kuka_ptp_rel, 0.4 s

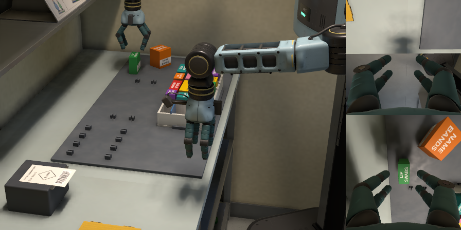R joints 77 63 -83 52 -92 82 16, 512 -550 115, 0 0 -100, -89 45 0, 54, tips 19 -35 131, 19 35 131, -19 35 131, -19 -35 131. L joints 89 43 -98 76 -89 82 -87, 559 259 135, 0 0 -100, -51 -86 0, 49, tips 19 33 131, 19 -32 131, -19 -32 131, -19 32 131. Torso joints 682. Base. Camera 992 1365 810, -28 -85 -45, -95 31 0

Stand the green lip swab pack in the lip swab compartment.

R: PTP_REL {A1 -3.23, A2 -1.87, A3 -0.51, A4 -2.49, A5 0.34, A6 -3.54, A7 -0.62}
R: GRIP(43.5)
R: SET_thumb({thumb_x 0.0, thumb_y 5.0, thumb_z -0.1})
R: SET_index({index_x 0.0, index_y -5.0, index_z -0.1})
R: SET_middle({middle_x 0.0, middle_y -5.0, middle_z -0.1})
R: SET_ring({ring_x 0.0, ring_y 5.0, ring_z 0.0})
L: GRIP(48.5)
